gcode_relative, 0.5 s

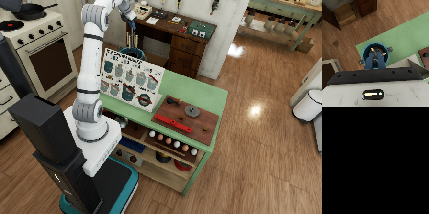R 726 142 1159, 41 -14 -90, -33 -95 0, 11. Base. Camera -371 -485 1751, 65 20 -73, 41 -91 11

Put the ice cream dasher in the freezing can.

G91 G1 X1.2 Y7.1 Z-42.2 A0.0 B0.0 C0.0 S0.3
